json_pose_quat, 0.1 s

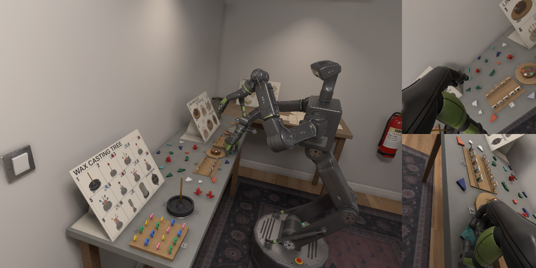R 477 135 1, 1 0 -100, 42 91 1, 13, tips 17 26 106, 18 65 108, 6 43 74, -10 40 66, -22 39 60. L 427 391 360, 1 0 -100, -100 -1 -1, 96, tips 15 12 123, 21 -106 124, 4 -106 125, -13 -107 122, -28 -104 102. Base. Camera 98 1505 736, 37 -84 -40, -90 -43 7
{"right": {"position": [0.477, 0.135, 0.001], "rotation": [0.005, 0.213, 0.977, 0.004], "gripper": 0.013, "thumb": [0.017, 0.026, 0.106], "index": [0.018, 0.065, 0.108], "middle": [0.006, 0.043, 0.074], "ring": [-0.010, 0.040, 0.066], "little": [-0.022, 0.039, 0.060]}, "left": {"position": [0.427, 0.391, 0.360], "rotation": [0.004, -0.709, 0.705, -0.003], "gripper": 0.096, "thumb": [0.015, 0.012, 0.123], "index": [0.021, -0.106, 0.124], "middle": [0.004, -0.106, 0.125], "ring": [-0.013, -0.107, 0.122], "little": [-0.028, -0.104, 0.102]}, "base": [0.000, 0.000, 0.000]}

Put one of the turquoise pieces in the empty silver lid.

{"right": {"gripper": 0.008, "thumb": [0.017, 0.029, 0.106], "index": [0.018, 0.062, 0.106], "middle": [0.006, 0.043, 0.071], "ring": [-0.010, 0.040, 0.063], "little": [-0.020, 0.039, 0.057]}}
